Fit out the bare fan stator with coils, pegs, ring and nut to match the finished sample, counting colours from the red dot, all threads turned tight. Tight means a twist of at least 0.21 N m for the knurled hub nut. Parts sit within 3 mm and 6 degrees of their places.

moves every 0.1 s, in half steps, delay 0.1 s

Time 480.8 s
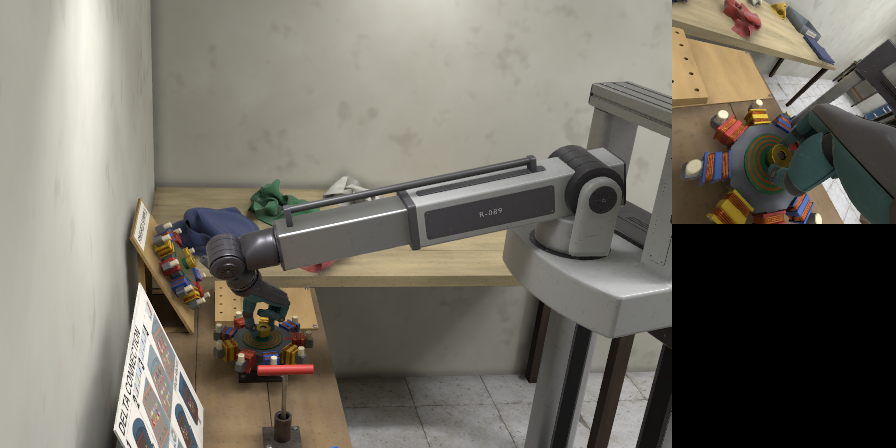C524 R477731619499600501584500554008t516527622i515568623m507533570r492529564l483531556e479675605

hold
Rt502517494
R500500500500500500500
Rt502512497i502488498
Rt501507498i501493499
Rt501504499i501496499r500500499
R497498500t500501500i500499500r500500501l501500500
Rt500500499i499500500r499500500l499500500
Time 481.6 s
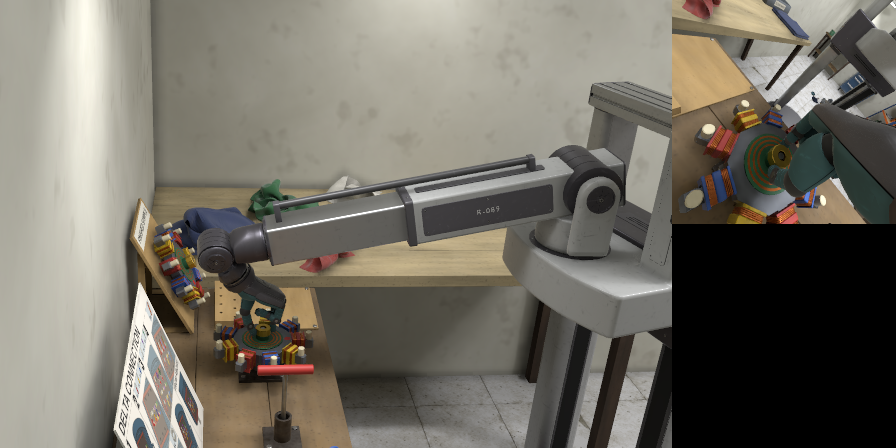C524 R477731619500600500591500542010t515526622i515569623m507533570r492529564l483531556e477675607

R500500500t500499500i499500500r500500499l499500500
R500502500500486500500i500500499r500500499l499500500
R500502500500466500500t500498500i500501500m500500501r500500501l501500501
R498500499500438500500t500494500i500505500m500500503r500500502l501500502
R498500499500412500500i500506500m500502505r500501505l501500507
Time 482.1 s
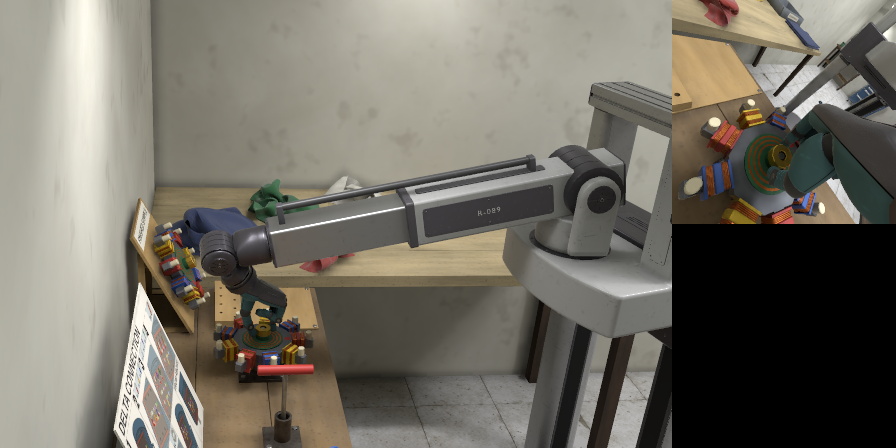C524 R477731619500600500578500563014t515523622i515572623m507533571r492529565l482531557e481675603

R500500500502396501500t500496500i500504500m500502507r500501505l501499508
R500500500502390501500t500499500i500501500m499502511l500500506
R500500500502390501500r499501503l500500506
R500500500502390501500m500501504r499501503
R500500500502390501500m500501503l500500505
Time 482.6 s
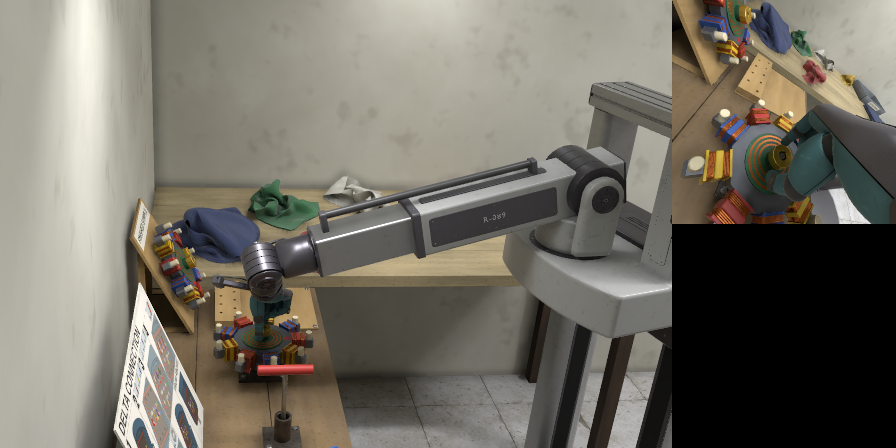C524 R477731619501600500494500600020t515520622i515575623m506535583r491530573l482531565e505675597

R500500500502390501500m500501503r500501503
R500500500500390503500r500501503l500501502
R500500500499392502500m500501502l501501502
R500500500499396502500m500501502r500500502
R500500500499400502500m500500501l500501502
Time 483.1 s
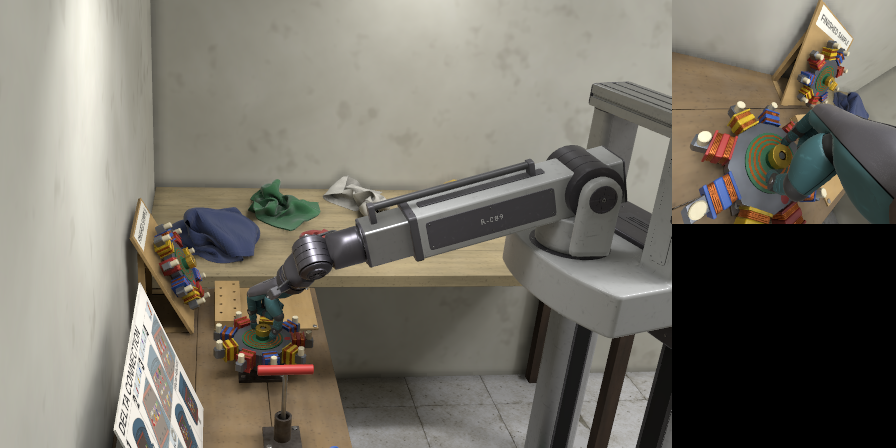C524 R477731619502600501414501551021t515520622i515575623m506536586r491532577l482531569e526674611

R500500500499404502500
R499498502499408502500
R497498503499412502500
R496498502499410502500
R496500502497404500500
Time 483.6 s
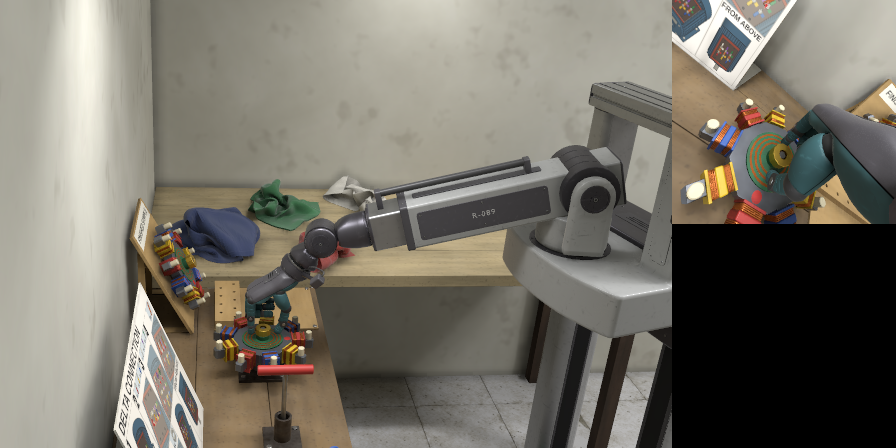C524 R478731619501600502405502470021t515520622i515575623m506536587r491532578l482532570e526673629

R496500502497398500500
R497500500497394500500
R497500500497390500500
R497498500497390497500
R497498500497392497500
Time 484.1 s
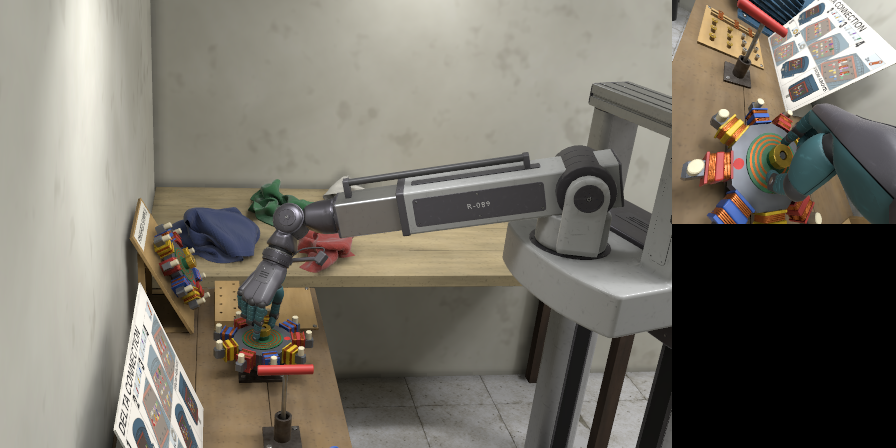C524 R478731619499600501469501405021t515520622i515575623m506536587r491532578l482532570e506674643

R497500500500390497500
R496500499500390497500
R497498497500390497500
R498498499500390497500
R498500499500392497500
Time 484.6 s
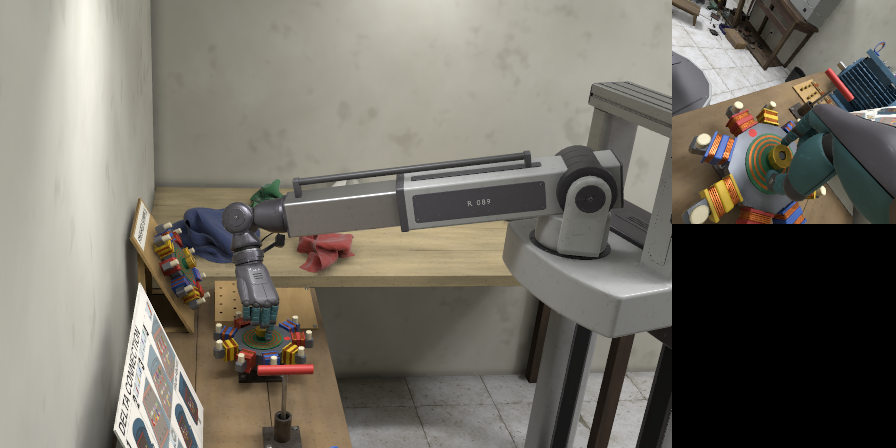C524 R478731619499600500562501422021t515520622i515575623m506536587r491532578l482532570e482675637

R497500500500404497500
R498500499503426497500
R498498499503454497500
R498498499501480498500
hold
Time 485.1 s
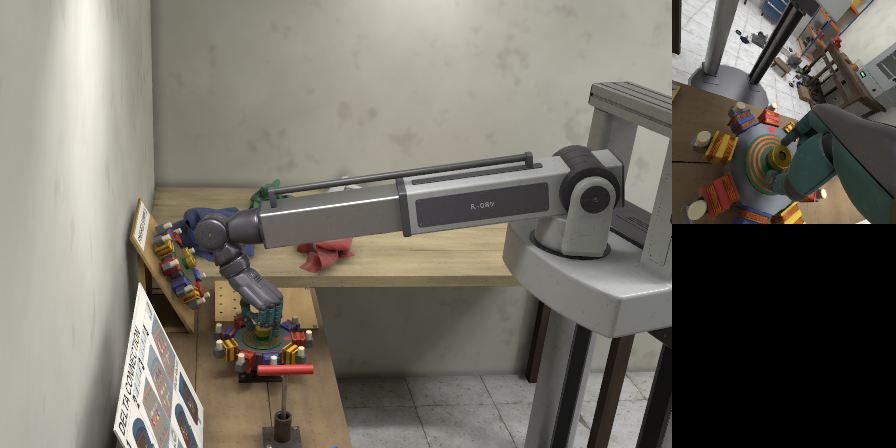C524 R477731619500600500594500467021t515520622i515575623m506536587r491532578l482532570e474675625

hold
Rt500502500i500492500
Rt500505500i501490499
Rt500505500i501490499
Rt500505500i500498500
Rt500504500i500501500
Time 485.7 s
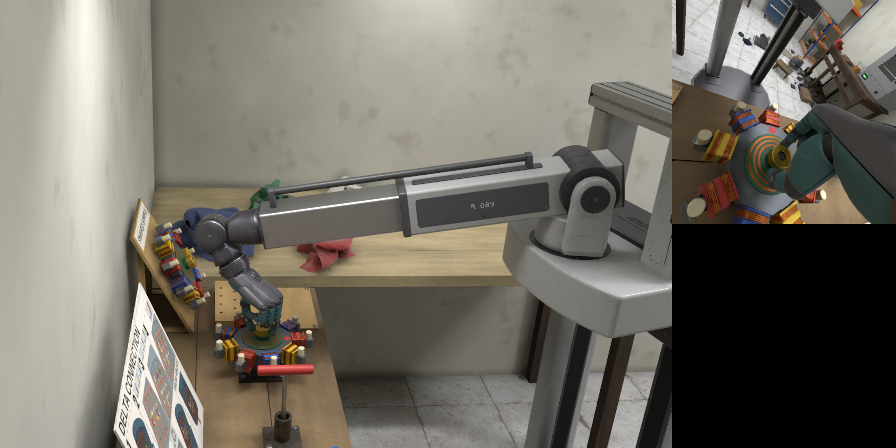C524 R477731619500600500594500467013t515524622i515569623m506536587r491532578l482532570e474675625

Rt500504500
Rt501509497i502489498m500500499r500499499l501500500
Rt502523491i504472492m500499496r500499496l501500497
Rt504536482i507459483m500498496l502499496
Rt505537481i507458482m500498496r500499496
R498500499500504500500t505537481i508459482m500498496r500499496l502500496
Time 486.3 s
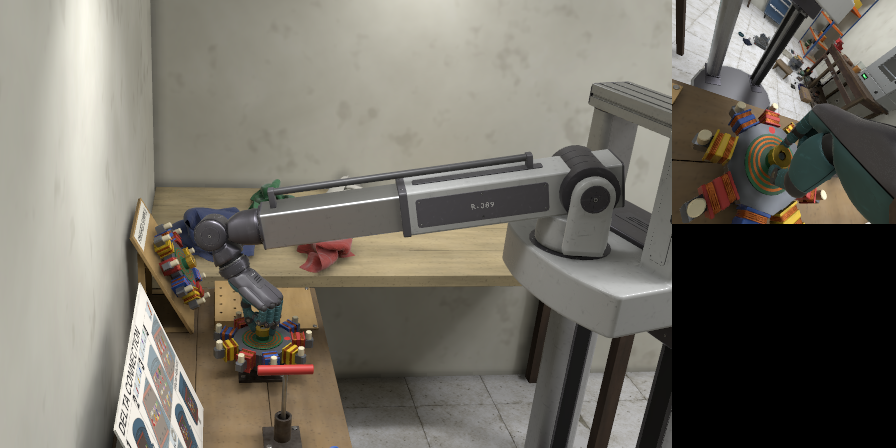C524 R477731619500600500594500467008t515528621i515567623m506535583r492531575l483531567e474675625

R498500499500522500500m500498496r500499496l502500496
R500500500500546500500m500499496r500499496l501499496
R500500500500572500500m500499496r500499496l501499496
R500500500500592500500m500499496r500499496l500499496
R500500500500602500500m500499496r500499496
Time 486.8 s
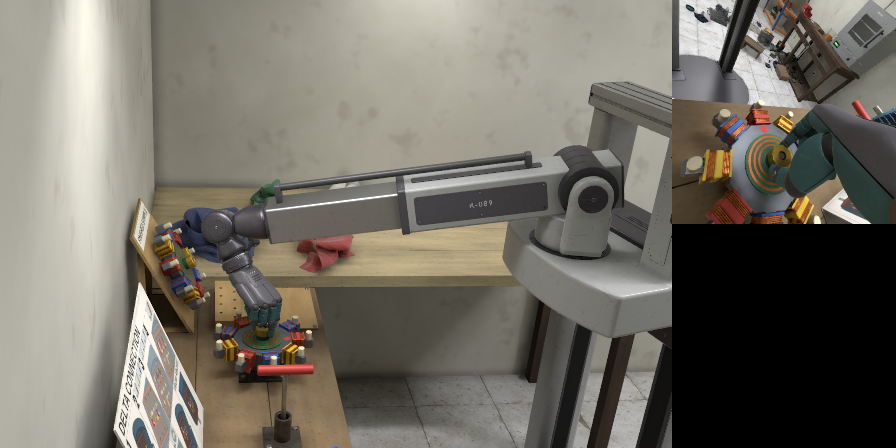C524 R477731619501600501568500427007t515528621i515567623m507533577r492529570l484530560e479675635

R500500500499604502500m500499496r500499496l500500498
R500500500499604502500t506536481m500499496r500500496l500501499
R500500500499604502500
R500500500499604502500m500500497r500500497l500501499
R500498500502604501500
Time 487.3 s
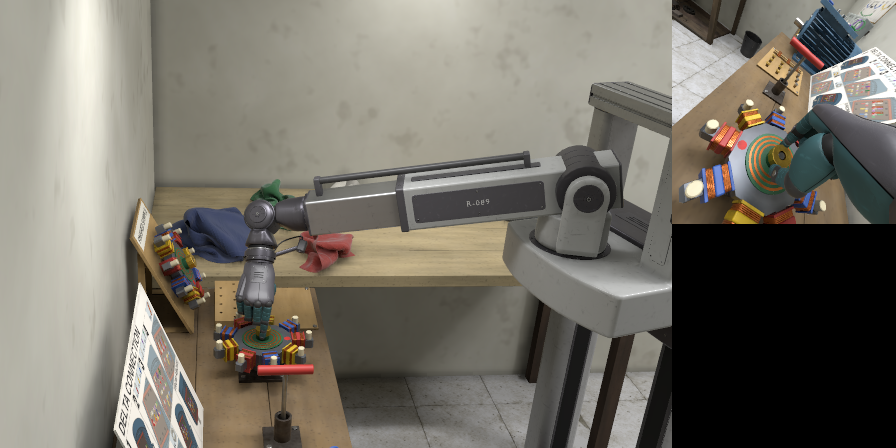C524 R477731619501600500481500402006t515528621i515567623m507532572r492529566l483531557e502675644

R500498500502604501500m500501498r500500497
R500498500502602501500
R500496500502602501500
R500496500503602503500
R500496500503598503500
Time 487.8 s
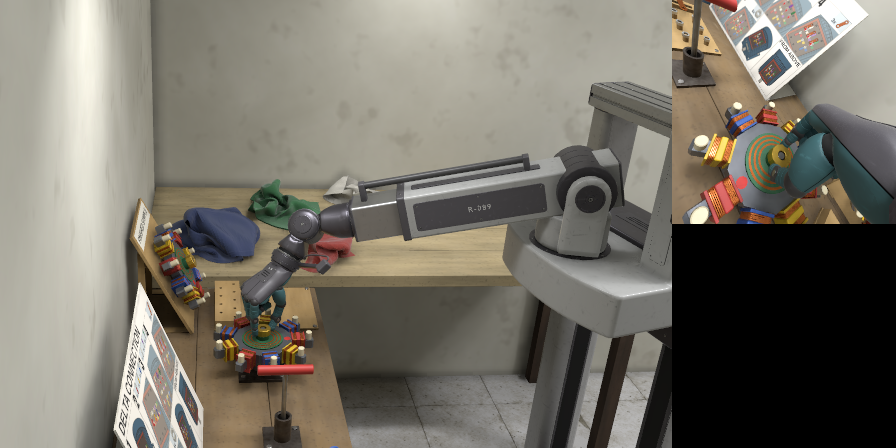C524 R477731619502600500410502456007t516528621i515567623m507533570r492528564l483531556e523673633

R501496498503592503500
R500496497503590503500
R500494497502590501500
R498494499503592500500
R498496499503598500500
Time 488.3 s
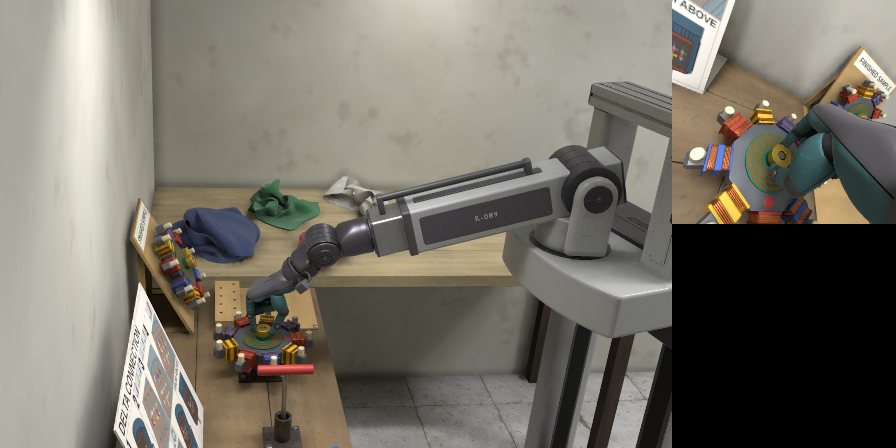C524 R477731619501600499407502538007t515528621i515568623m507533570r492528564l483531556e527673615

R498494499504602501500
R500494500503604500500
R500494500504594498500
R502494501503574497500t514536482
R500496500501548498500
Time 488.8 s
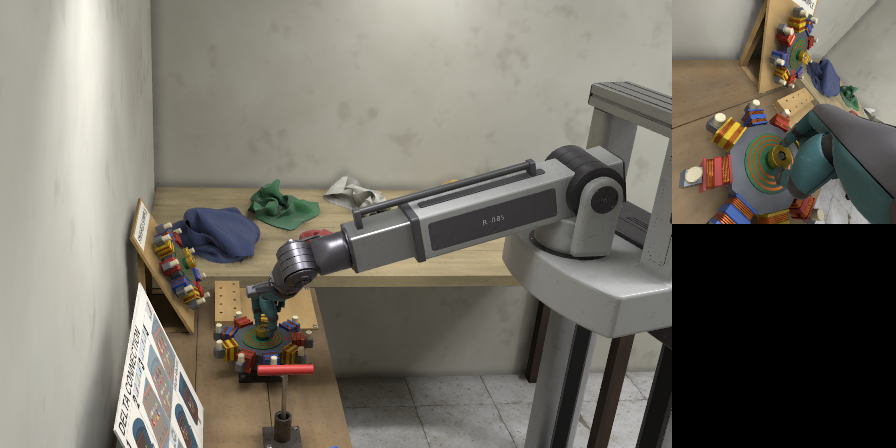C524 R477731619500600501465500594005t507529620i516567623m507533570r492528564l483531556e514674600

R498500499501522498500
Rt517536481
hold
Rt518536481
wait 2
Rt509520493i502478494r500500499
Rt499500500i500499500r500500501
Ri500501500r499500500
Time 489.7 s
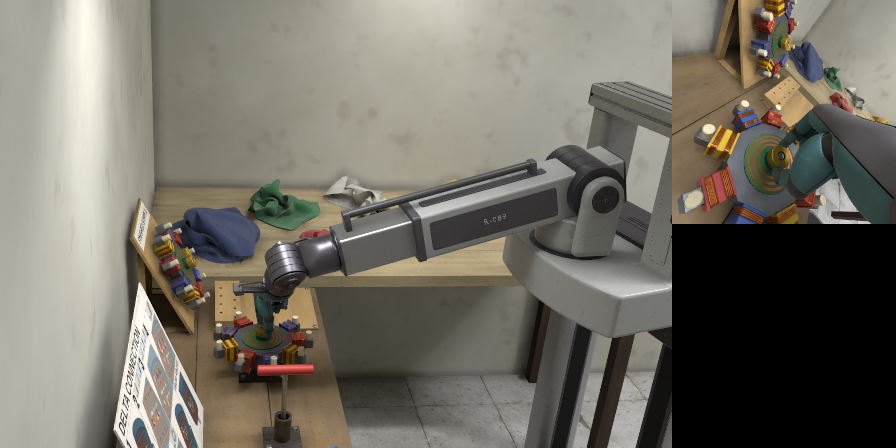C524 R477731619501600501474499597007t509528621i517568623m507533570r492528564l483531556e511674598

R498502499t499499500r500500499
Ri500499500r500500499
Rt501499500i500500499
Rt501495499i500504500m500500501r500500501
Rt504490500i499509500m500502505r500501506l500500502
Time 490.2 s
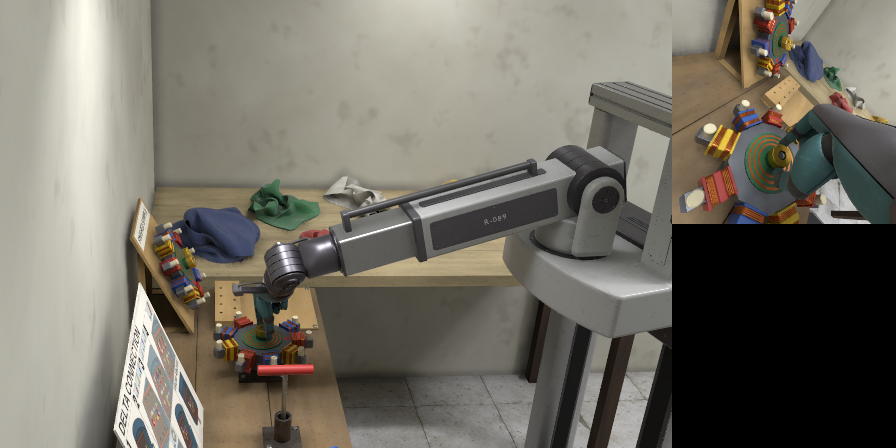C524 R477731619501600501474499597011t508526621i517571623m507533570r492528565l483531557e511675598

Rt505493500i499509499m500502510l500500509
Rt505497501i499505499m500500510l500500506
Ri499500500m500502509r499502508l500501509
Rt502501501i499498500m499502507r499501503l500500505
Ri499497500m499502505r499501503l500500505
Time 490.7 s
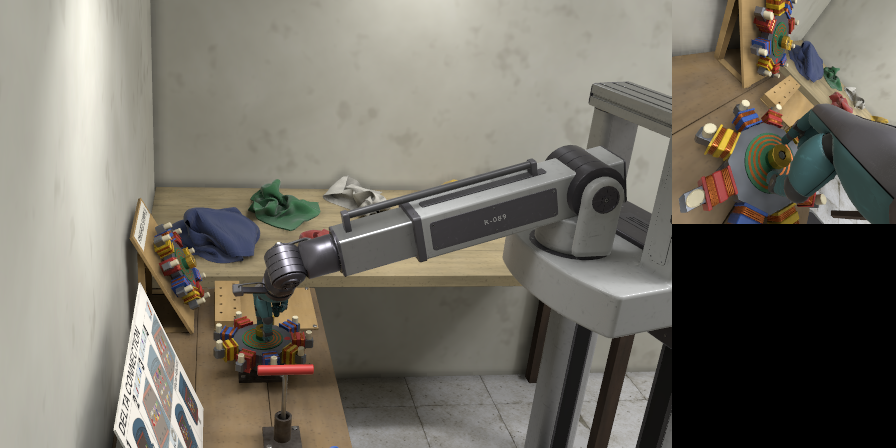C524 R477731619501600501474499597022t514519622i515578623m507535583r492530575l483531566e511675598

Ri500497500r500501503l500501502
Rm500501502l500501502
Rl500501502
Rl500501503
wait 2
Rt501503500i500494500
Rt501505500i500492500
Rt500505500i500492500
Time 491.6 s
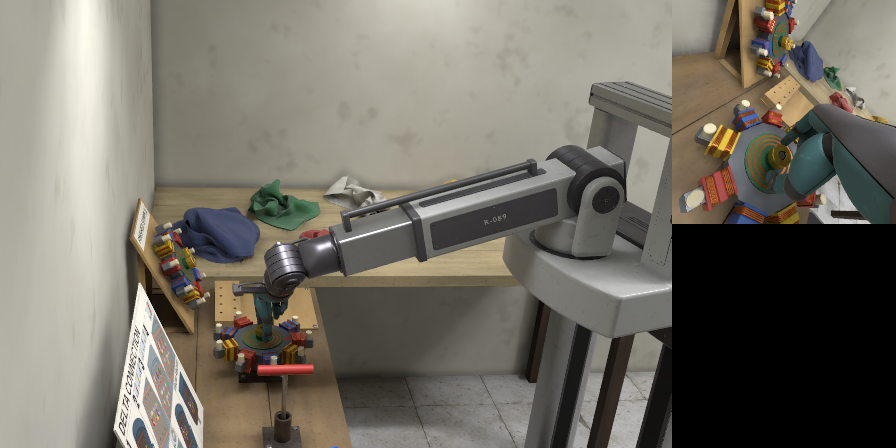C524 R477731619501600501474499597018t515521622i515572623m506536587r492532579l482532570e511675598

Rt500505500i500497500
Rt500504500
Rt500505500
Rt501514496i502482497m500499498r500499498l500500499
Rt503528489i505467490m500498496r500499496l501499497
Rt505538480i508455481m500498496l501499496
Rt505538480i508457481m500498496r500499496l502499496
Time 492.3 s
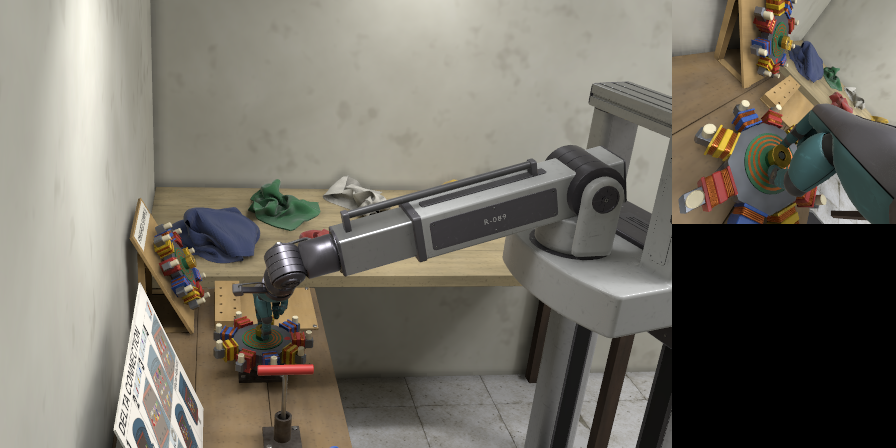C524 R477731619501600501474499597009t515527622i515568623m506535584r492531577l482532568e511675598

R500498500500506500500t505539480i508456480m500498496r500499496l502499496
R500498500499514502500t504535483i507458483m501499496r500499496l501500496
R500498500499522502500t505537481i508458482m501499496r500499496l501499496
R500496500498524499500t506539480i508456480m500499496r500499496l501499496
R500496500498526499500m500499496r500499496l501500496
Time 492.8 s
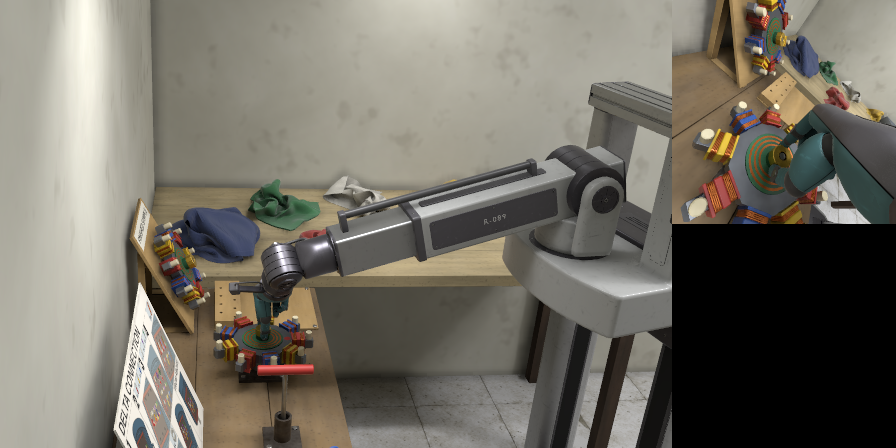C524 R477731619500600501485499599007t514528622i516568623m507533578r492529572l484530562e507675597

R500496500500524500500m500499496r500499496
R500496500500524500500m500499496r500499496
R500494500500524500500m500499496r500499496l500500498
R500494500500524500500
R500494500500524497500t511539479m500500497r500500497
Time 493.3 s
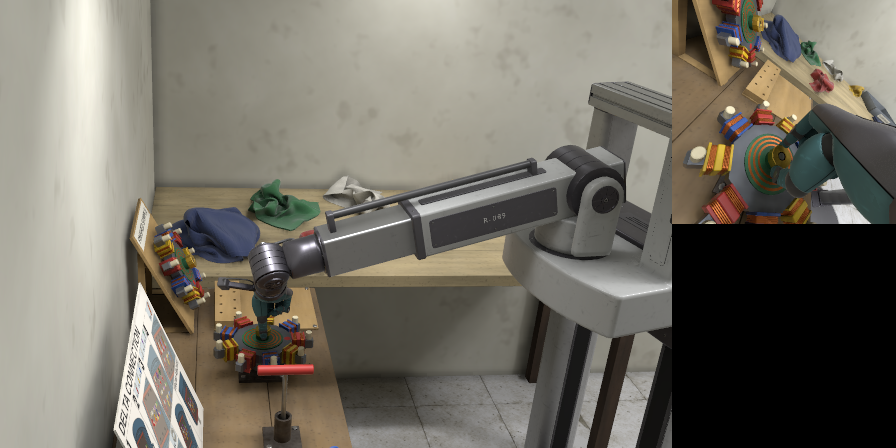C524 R477731619500600501507499600006t511528622i516567623m507532572r492528567l484531557e502675597

R500496500498526499500
R498496499500526500500
R498496499500524500500
R501496498498524499500
R501496498498526499500t516539479i507457481r500501498
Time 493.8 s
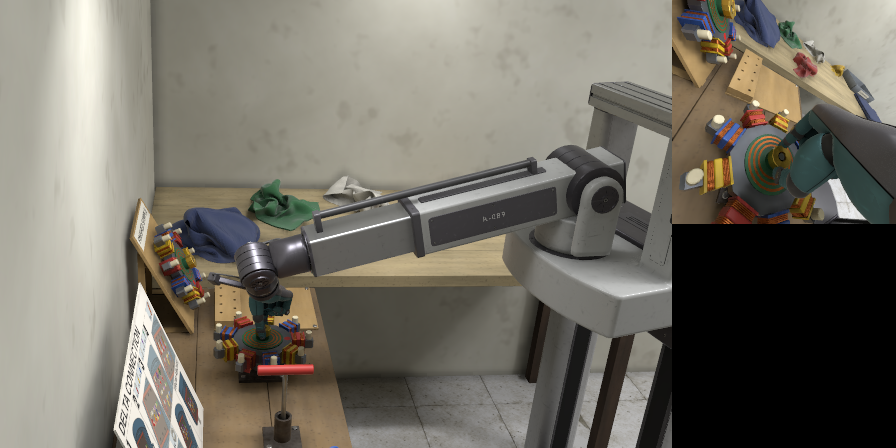C524 R477731619500600501528499596006t508528621i517566623m507532570r492528565l484530556e496675597

R501496498500526500500
R500498497500520500500
R501500498t518539479r499500498
R501502498
Rt520539478i507458481
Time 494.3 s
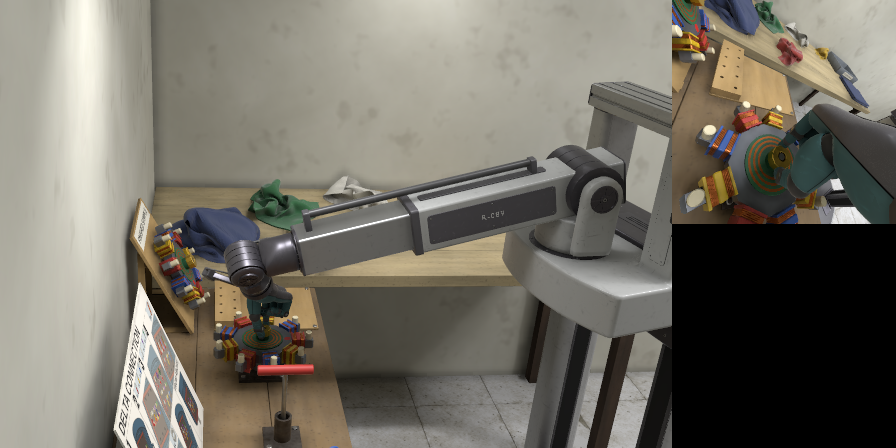C524 R477731619500600501542499591005t507529621i517566623m507532570r492529565l484530556e492675597

hold
hold
Rt512539478i509458482
Rt505522492i503478494r500500499
Rt498500500i501500500r501500500l501500500
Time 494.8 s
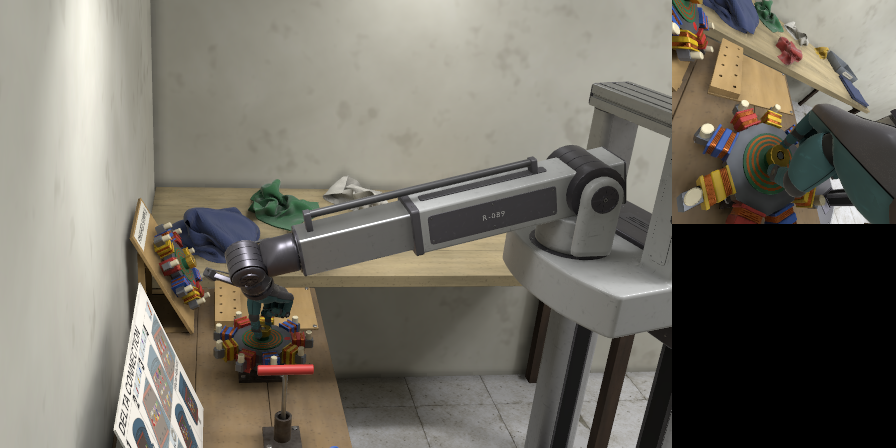C524 R478731619501600501542499591007t516527622i515567623m507532570r492528565l483530556e492675597

Rt499500500i500501500r500500499l500500499
Rt500499500r499500500l499500500
Ri500499500r499500500l500500501
Rt501499500i500501500l500500501
Rt501496499i500504500m500500501l501500501
Rt501492499i500508500m500500506r500501506l500500506
Rm500502510l500499507
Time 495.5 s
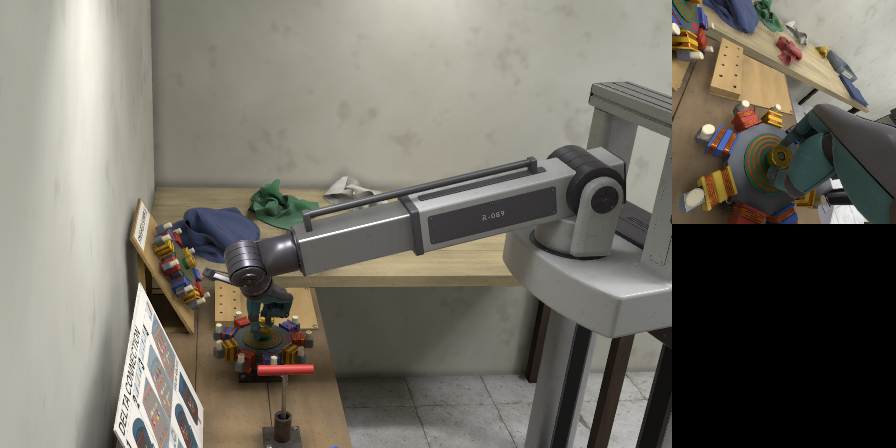C524 R477731619500600500542499591013t515524622i515572623m507532571r492528565l483530556e492675597

Rt500497500i500503499m500502507l499501508
Ri500499500m500501504r500502505l500501505
Rm499503505r500502505
Rt500501500m499503505l500501502
Rm499503505r499501504l500502506
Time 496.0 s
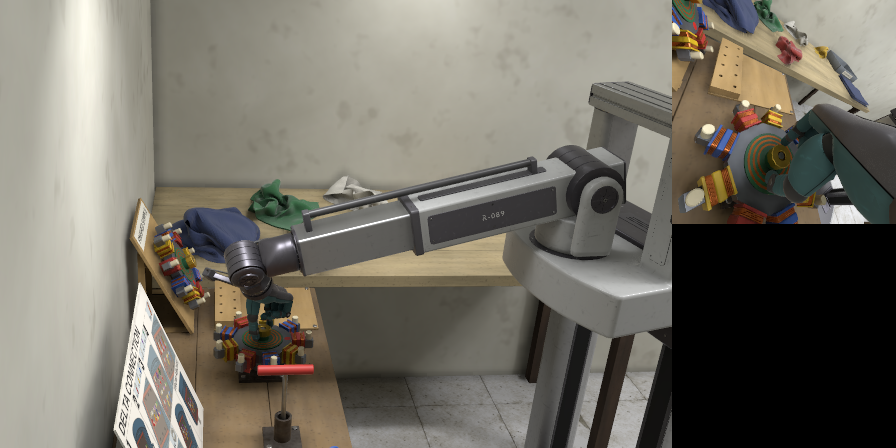C524 R477731619500600500542499591021t515519622i515575623m506534581r492531575l482531565e492675597

Rm500501503
Rr500500502
Rm500500502
Rl500500501
Rm500500502
Rm500500501
R497500500
R497500500500490500500
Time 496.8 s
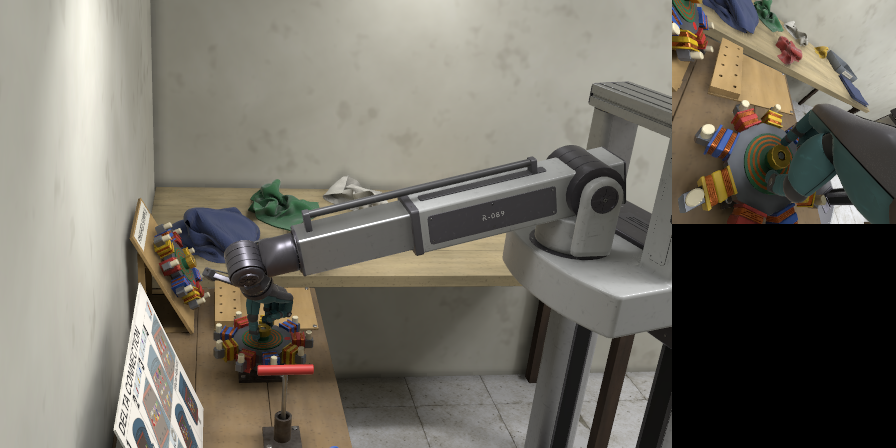C524 R477731619500600500542499591021t515519622i515575623m506536587r492531579l482532570e492675597

R497500500500472500500
R500502500500448500500
R500500500500424500500
R500500500500420500500
R500500500500432500500
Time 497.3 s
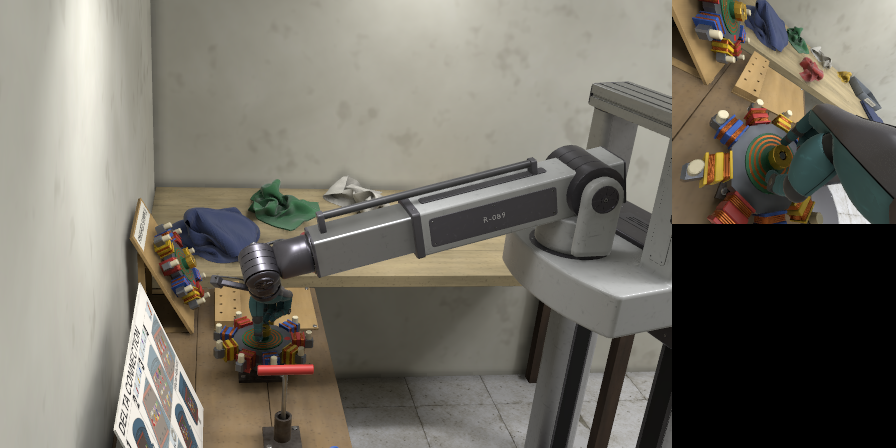C524 R477731619501600500501500600021t515519622i515575623m506536587r492531579l482532570e505675597

R500500500502456501500
R500500500500480503500
hold
R497500500500500500500
hold
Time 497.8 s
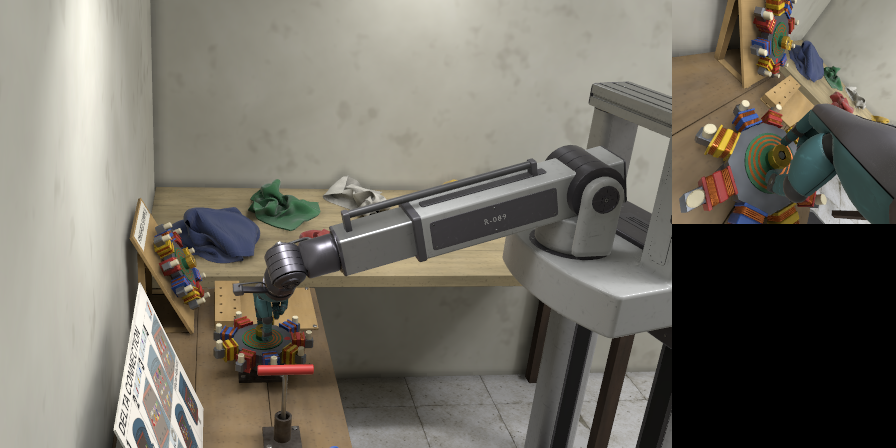C524 R477731619500600501474500597021t515519622i515575623m506536587r492531579l482532570e511674598

hold
hold
Ri500492499
Rt500504500i500489499
hold
Ri500501500
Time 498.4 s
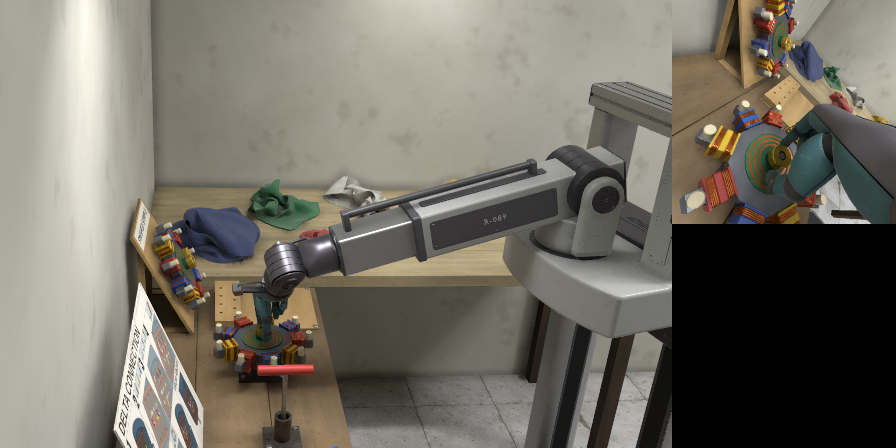C524 R477731619501600501475499597017t515521622i515569623m506536587r492531579l482532570e510674598

Rt500503500
Rt500503500
R500500500t500504500
Rt500504500i500501500
Rt500504500
Rt500506498i501493499r500500499
Rt502521493i503477495m500499496r500499496l501499497
Rt504534484i506463487m500498496l501499496
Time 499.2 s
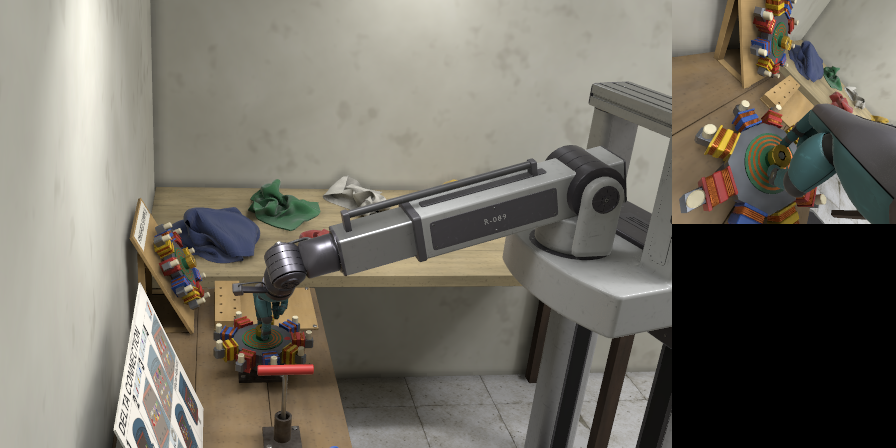C524 R477731619501600501475499597011t516527622i516570623m506536587r492531578l482532570e511674598

R499500502500502500500t504537481i506461484m500498496r500499496l502499496
R500500500500510500500t505538481i507461484m500498496r500499496l502500496
R500500500500518500500m500498496r500499496l502500496
R499500502498522499500m500499496r500499496l501499496
R499498502498524499500t505538480m501499496r500499496l500499496
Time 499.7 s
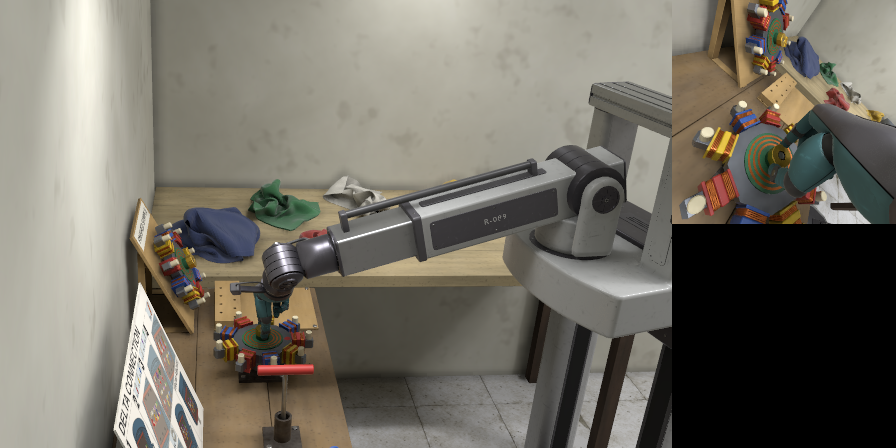C524 R477731619500600501483499599007t515528622i516567623m506533580r492530573l484531563e508674598

R500498500500524500500m501499496r500499496l500499496
R500498500500524500500t508538480m500499496r500499496
R502496501500526500500m500499496r500499496l501500498
R503496500500526500500t511538480m500499496r500499496l500501498
R503496500500524500500
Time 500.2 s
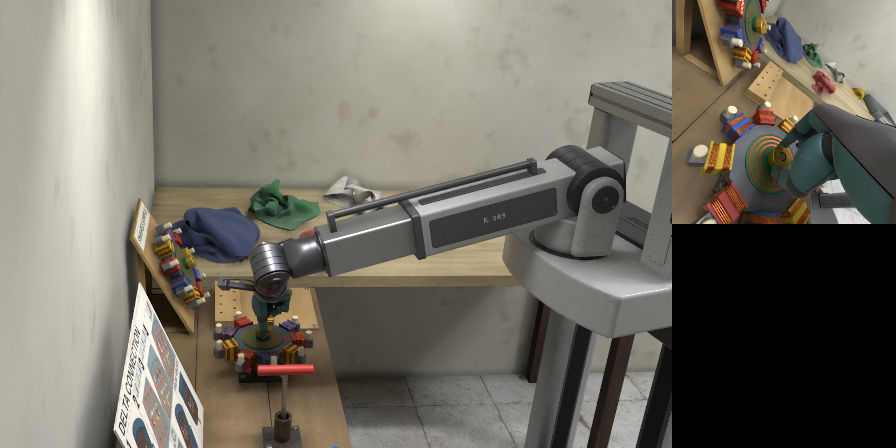C524 R477731619500600500505500600006t510528621i517567623m507532574r492528568l484530558e502674597

R502496501498524499500m500500497r500500497
R500496500500526497500
R501496498500526497500t514539479m500501498r500501498
R501498498500526500500
R501496498500526500500t517539479r500501498
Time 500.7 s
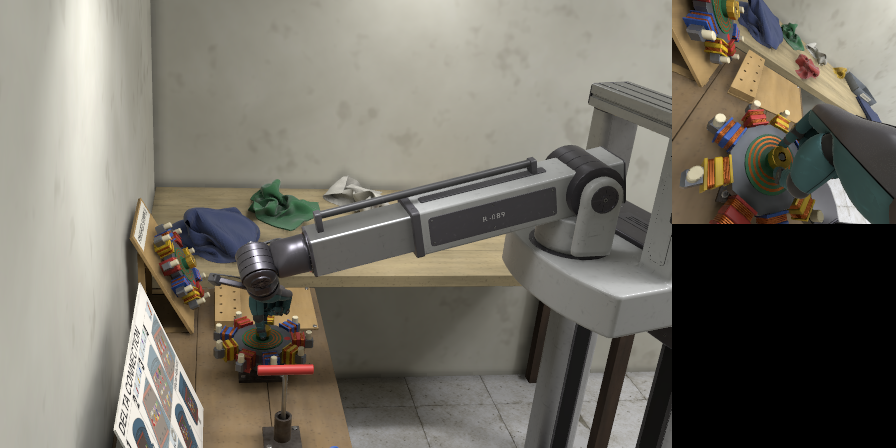C524 R477731619501600501526499597006t508528621i517566623m507532571r492528565l483531557e496675597

R501496498498526499500
R501498498498524499500
R501500498500516500500t519539479i505463484
R501502498500508500500
hold
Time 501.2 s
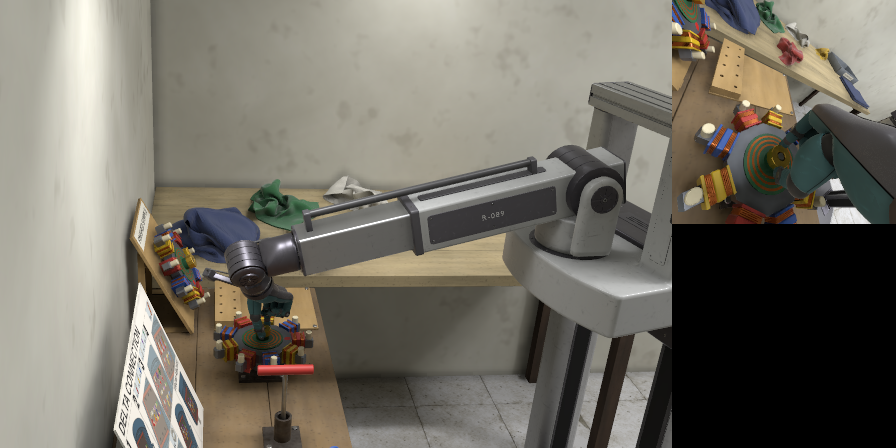C524 R478731619501600501542499591005t510529621i516566623m507533570r492529564l483531557e493675597

hold
Rt516539478i507464485
hold
Rt514530487i505472491
R493502502t505511497i501490498
Rt500499500i500501500r500500501
Rr500500501
Rt501499500r500500499
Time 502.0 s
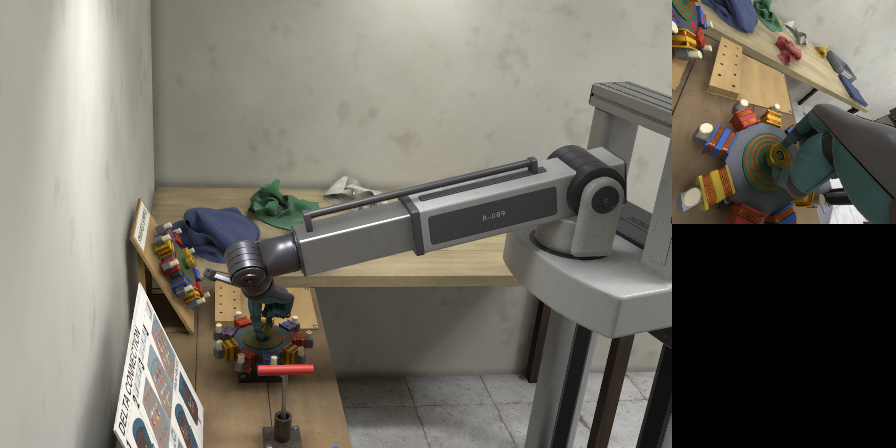C524 R478731619501600501543499590008t509527621i515568623m507533570r492529565l483531557e492675597

Ri501500500r500500499
Rt502498500i500502500
Rt504494499i500507500m500500504r500500503l500500503
Rt506491500i500511500m500501505r499501507l500499506
Rt505494500i500508500m499502511r499501505l499500509
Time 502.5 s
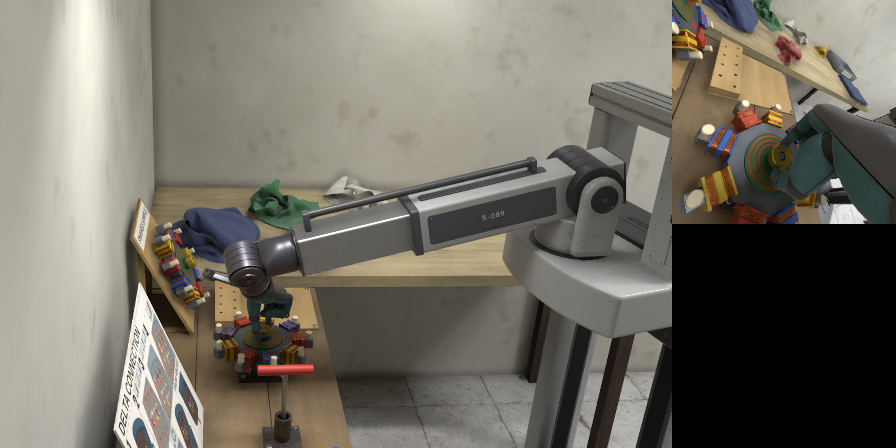C524 R477731619501600500543499590015t512523621i515573623m507533572r493529566l483531558e492675597

Rt502498501i500503500m499501506l500500505
Ri500498500m499503508r500501503l500501503
Rt500502500m500501503r500501503l500501502
Rt500501500i500497500m500501503
Rt500501500m500501503r499501503l500501502
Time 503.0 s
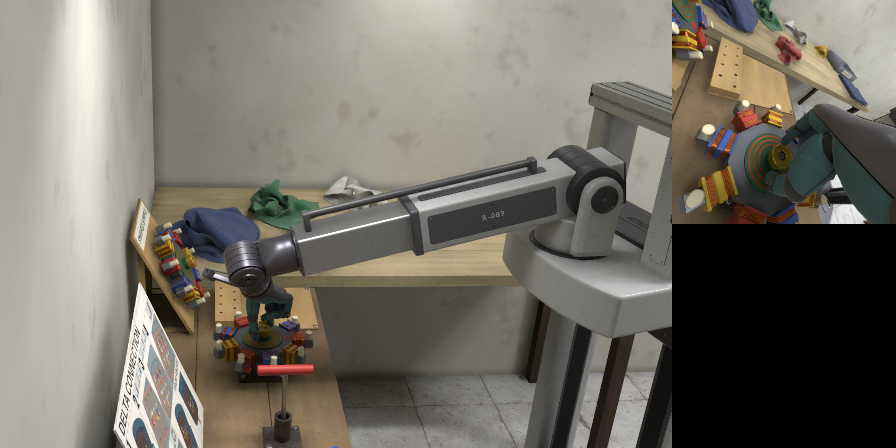C524 R477731619501600500543499590021t515520622i515577623m506535583r492531574l482531566e492675597

Rm500501504r499501504l500501505
Rt500503500i500496500m500501504l500501505
Rt500504500r500500502
Rt500504500
Rt500504500i499497500
Rt500504500i499497500
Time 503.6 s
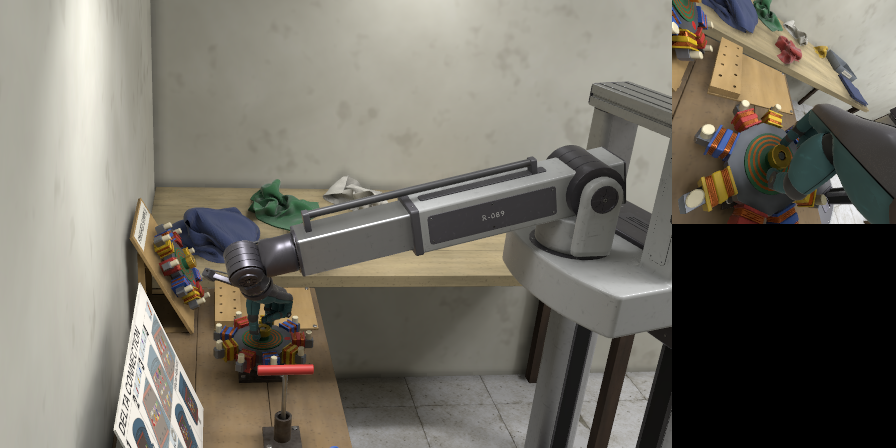C524 R477731619501600500543499590016t515523622i516572623m506536587r491531578l482532570e492675597

Rt500504500i500497500
Rt500504500i500495500
Rt500499500
Rt500501500i500499500
Rt501516495i502484497m500499498r500499497l501500499
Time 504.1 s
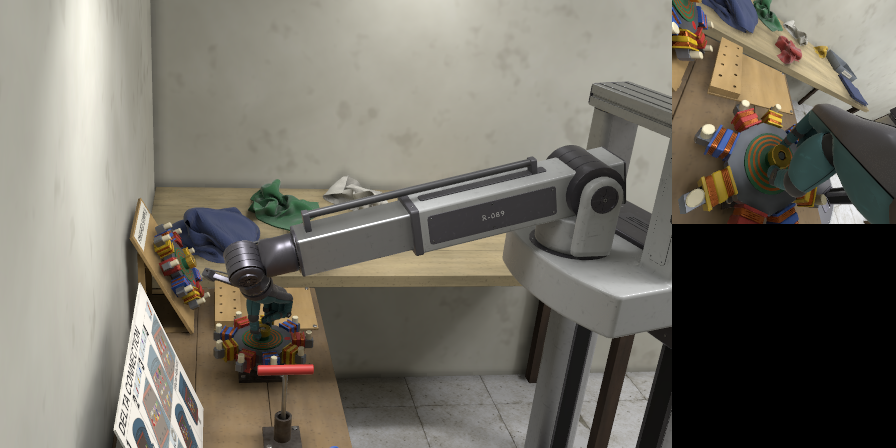C524 R477731619501600500543499590012t515525622i515569623m506536587r491531578l482532570e492675597

Rt503532487i505470490m500498496r500499496l501499496
R498500499500502500500t505540480i507460483m500498496l502499496
R498498499500510500500m500498496r500499496l502499496
R498498499500518500500t505539480i507460483m500498496r500499496l502500496
R497496500500522500500m500498496r500499496l501499496
R497496500500524500500m500499496r500499496l501499496
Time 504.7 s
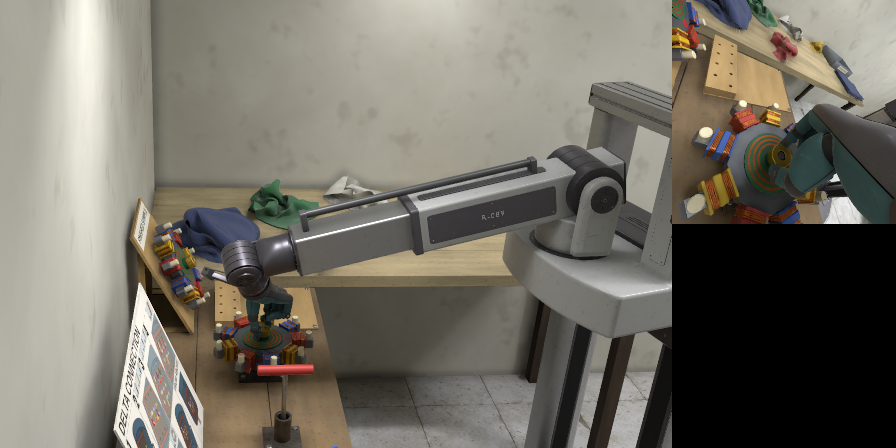C524 R477731619501600501551499586007t514528622i516567623m506533581r491530573l484531564e489675598

R500496500500524500500m500499496r500499496l500499496
R500496500500524500500t509538480i506459482m500499496r500499496
R500494500498524499500m501499496r500499496l500500498
R501494498498524499500t512539479m501499496r500499496l500501498
R501494498500524500500
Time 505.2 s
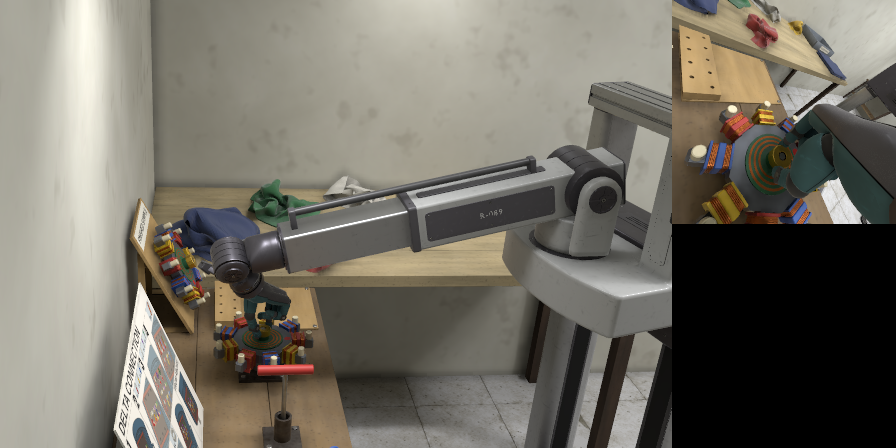C524 R477731619501600500568499574005t509529621i517567623m507532575r492528568l483530559e484675601

R501494498500524500500t514539479i505460482m500500497r500500496
R501494498500526500500
R501494498498526499500t516539479m500501498
R500494497497526500500
R500494497499526502500t519540478m500501498r500501498l501500500
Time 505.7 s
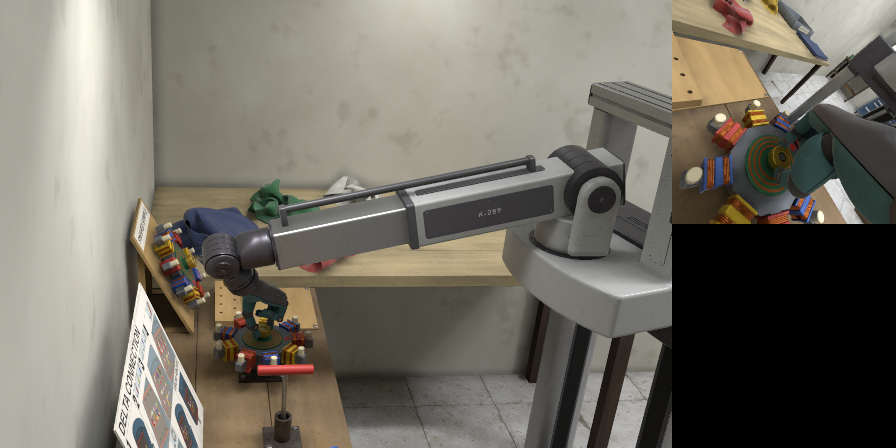C524 R477731620501600501582499558005t506529621i518566623m507532571r492528565l483531557e480675604

R500494497500526500500
R497496500500524500500t520539478i506461483
R495500503500516500500
R495502503499508502500
hold
